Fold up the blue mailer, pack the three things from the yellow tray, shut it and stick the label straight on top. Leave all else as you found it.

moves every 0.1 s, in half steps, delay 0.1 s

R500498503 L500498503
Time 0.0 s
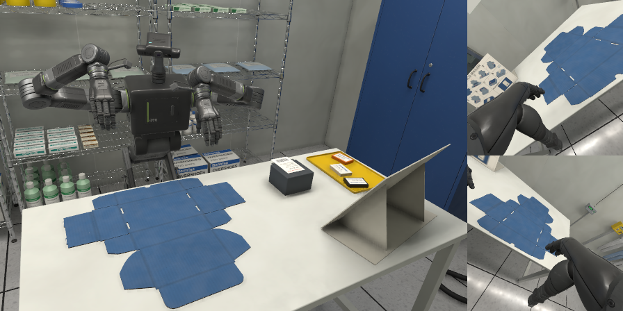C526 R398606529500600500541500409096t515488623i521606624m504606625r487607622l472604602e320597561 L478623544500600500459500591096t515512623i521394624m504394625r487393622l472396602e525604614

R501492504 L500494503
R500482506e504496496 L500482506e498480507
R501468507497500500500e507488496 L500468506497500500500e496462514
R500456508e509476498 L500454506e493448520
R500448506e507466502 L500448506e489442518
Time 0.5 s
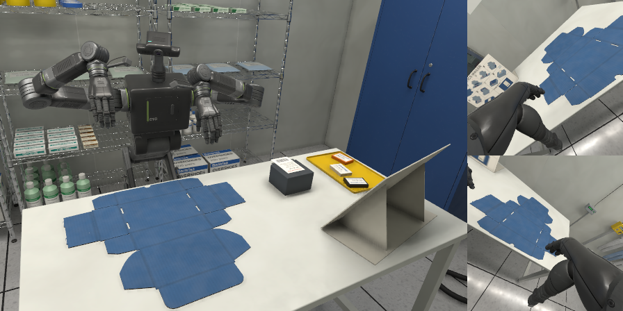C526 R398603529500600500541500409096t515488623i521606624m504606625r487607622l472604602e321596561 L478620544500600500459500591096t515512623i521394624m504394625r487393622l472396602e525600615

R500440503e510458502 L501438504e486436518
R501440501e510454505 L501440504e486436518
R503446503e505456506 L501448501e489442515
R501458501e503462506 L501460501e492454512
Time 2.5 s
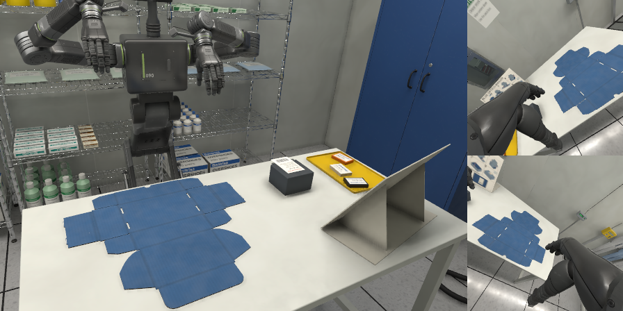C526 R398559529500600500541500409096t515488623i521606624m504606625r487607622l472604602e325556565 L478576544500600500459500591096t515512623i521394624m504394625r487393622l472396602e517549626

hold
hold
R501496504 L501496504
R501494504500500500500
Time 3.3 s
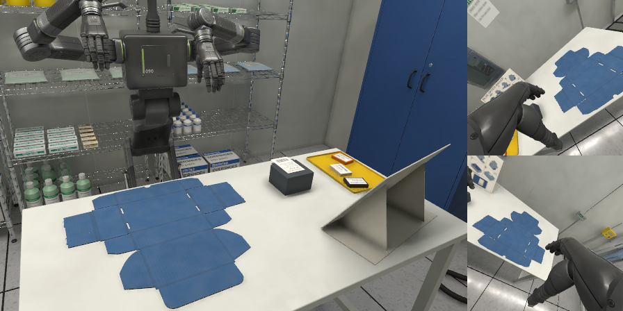C526 R398557529500600500541500409096t515488623i521606624m504606625r487607622l472604602e325553565 L478574544500600500459500591096t515512623i521394624m504394625r487393622l472396602e517546627

B521481504
B530473505
B538465507
B545460508
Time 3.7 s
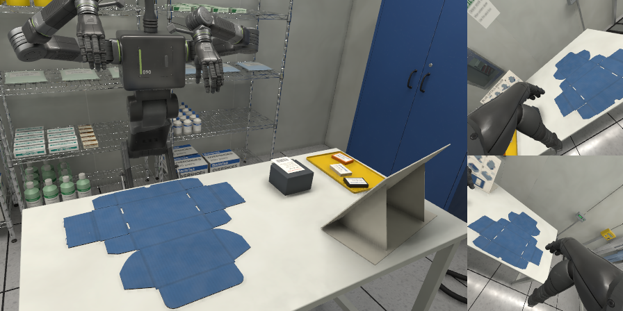C526 R397556521500600499542499409096t515488623i521606624m504606625r487607622l472604602e323553555 L477573537499600500458500591096t515512623i521394624m504394625r487393622l472396602e514546618

B549456509
B550455509
B550454510
B550455509
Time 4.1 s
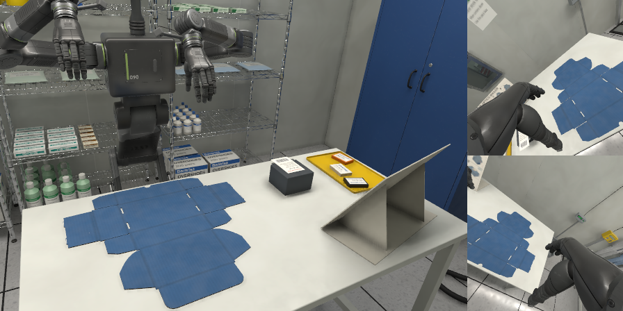C526 R392557494500600500544500410096t515488623i521606624m504606625r487607622l472604602e318553528 L472574512500600500456499590096t515512623i521394624m504394625r487393622l472396602e508546596

B547457509
B541463507
B535468507
B527476505
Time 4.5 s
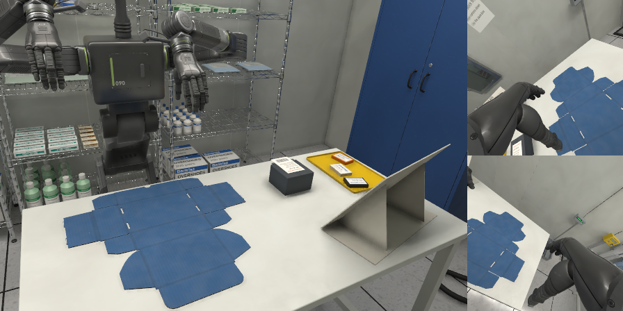C526 R388557468500600500547500411096t515488623i521606624m504606625r487607622l472604602e313553501 L467574489500600501453499589096t515512623i521394624m504394625r487393622l472396602e502546574

B518484503
B508493501
hold
hold
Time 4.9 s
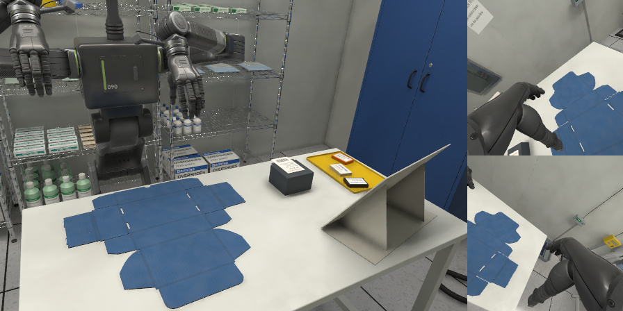C526 R387557458500600500547500412096t515488623i521606624m504606625r487607622l472604602e312553490 L466574479500600501453499588096t515512623i521394624m504394625r487393622l472396602e500546565

hold
hold
hold
hold
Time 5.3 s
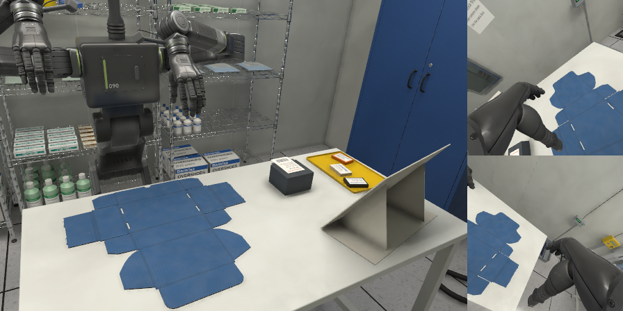C526 R388557460500600500548500412096t515488623i521606624m504606625r487607622l472604602e312553490 L466574480500600500453500588096t515512623i521394624m504394625r487393622l472396602e499546565

hold
hold
hold
hold
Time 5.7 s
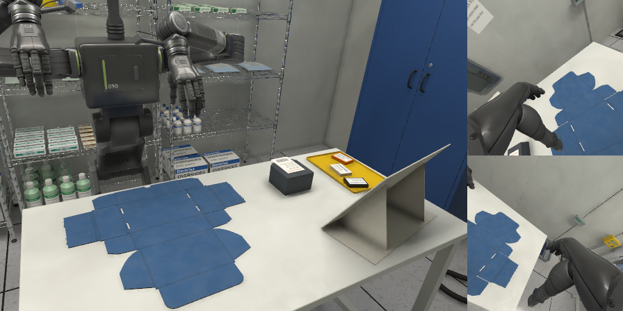C526 R387557459500600500547500412096t515488623i521606624m504606625r487607622l472604602e312553490 L466574480500600500453499588096t515512623i521394624m504394625r487393622l472396602e499546564

hold
Li499500500m500505500r500501500
Li497500500m500529496r500518501l500505503
Li496500500m501553477r501547490l503533506
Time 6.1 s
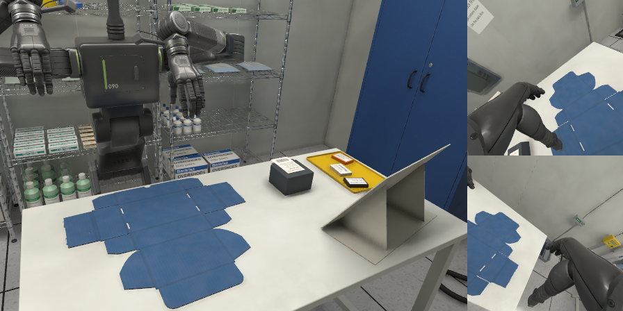C526 R387557459500600500547500412096t515488623i521606624m504606625r487607622l472604602e311553490 L466574480500600500453500588096t515512623i521394624m504395625r487393622l472396602e499546564

Li495500500m502552460r502562461l507560489
Lm502530456r502543450l507556460
Lr501516458l502528455
Lm500501489r501502481
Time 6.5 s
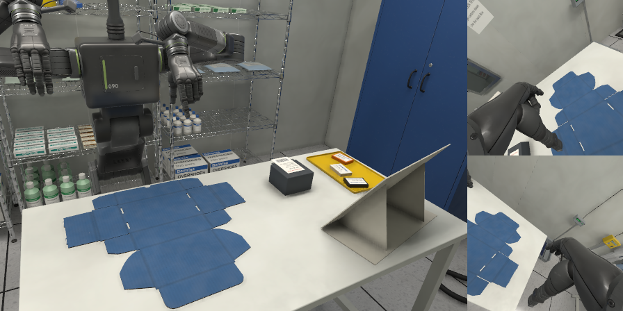C526 R387557459500600500547500412096t515488623i521606624m504606625r487607622l472604602e311553490 L466574480500600500453500588073t515512623i515395624m506455586r489458586l478457590e499546564

Lm500500497l501500492
Lr500500498l501500498
Lr500500499l501500498
Rm500497500
Ri498500500m500480498r500487501l500497502 Ll500500498
